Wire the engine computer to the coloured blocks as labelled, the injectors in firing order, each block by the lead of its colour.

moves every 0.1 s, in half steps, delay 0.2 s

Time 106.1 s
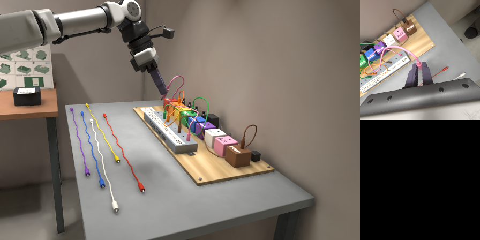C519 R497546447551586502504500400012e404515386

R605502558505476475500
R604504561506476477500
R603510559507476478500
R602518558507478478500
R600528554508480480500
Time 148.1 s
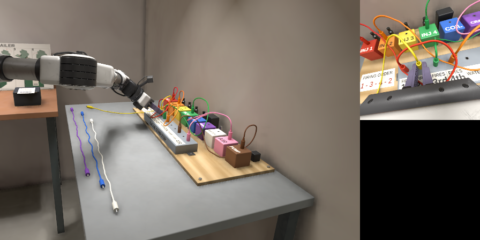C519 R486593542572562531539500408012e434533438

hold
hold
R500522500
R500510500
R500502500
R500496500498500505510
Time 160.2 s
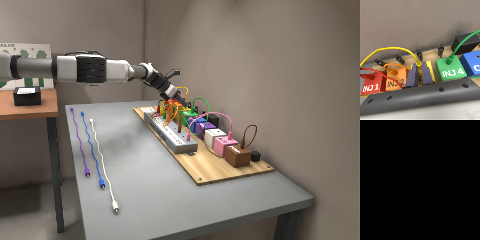C519 R512586561572562530539500408011e434536462

R500538500
hold
hold
R500522500
R500510500
R500502500
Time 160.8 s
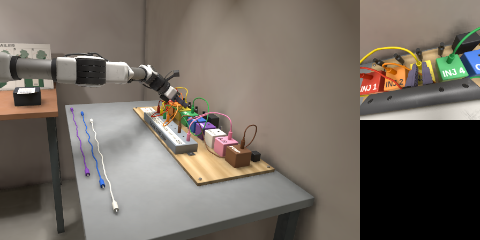C519 R512588561572562530539500408011e434537462

R500496500497500504510
hold
R497494499
R497496499
R497496499
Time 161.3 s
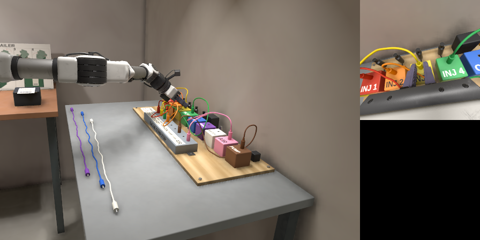C519 R512587561571564530539499408021e434536462

R486486494
R468466485
R452442477e501456454
R444424475501500502500e499442455
R445416477497500511500
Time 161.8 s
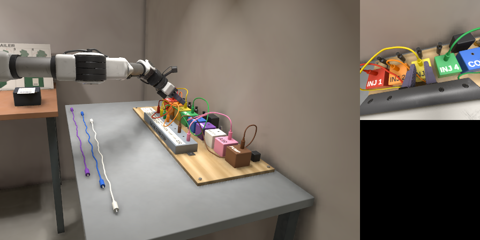C519 R506580559571564530539499408021e435531457

R451416480490502521500
R460428484486502530500
R464444487484504535500
R463458490486506539500
R457466491486506539500
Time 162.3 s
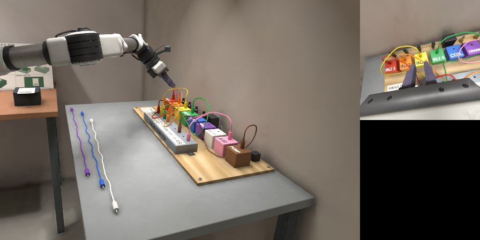C519 R494560554556580522537500407021e433517454

R452474489486508539500
R449480488485510537500
R446486487487512536500
R443490487489512535500
R442494487490514537500
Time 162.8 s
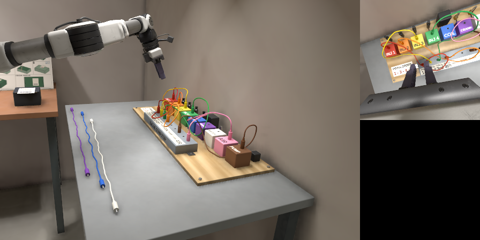C519 R482555551530595510530500405021e431513462

R440498488490516537500
R438500489492518536500
R437502488493520535500
R437504488495520534500
R438506489497522533500
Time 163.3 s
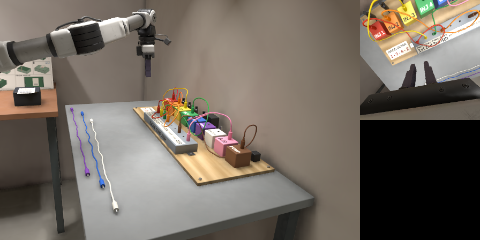C519 R466554548500600501515501401021e431513467

R438506489498524530500e504502487
R437508488498526530500e503498476
R437510488500528530500e507512465
R438512489501530529500e509526457
R438514489504532525500e511526452
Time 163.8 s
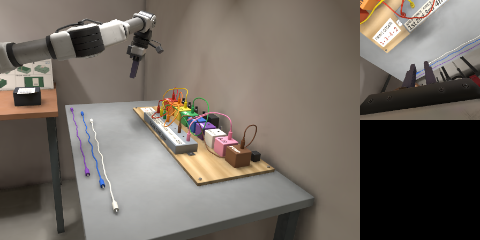C519 R450556545473596502493501400021e432516462

R439514491506532524500
R441516490507532521500
R444520491506534520500
R445522490507536517500
R445524490507536517500
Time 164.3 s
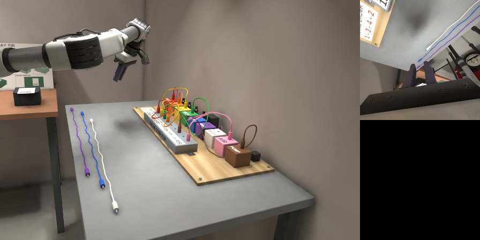C519 R435560543457589517465501407021e434522447

R450526490507536514500
R453530493508538512500
R456532493507538510500
R458534493507538510500
R462538493506538508500
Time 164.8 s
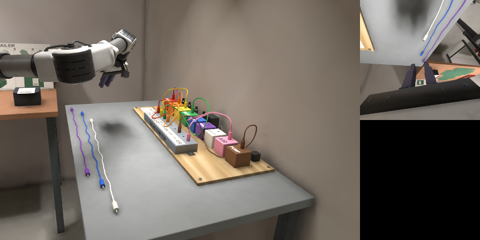C519 R422568541457582538436501423021e432529430

R468540494505540506500
R472544494505540504500e483506450
R478548496505538502500e484502456
R480558497504538503500e487500466
R482568496503534501500
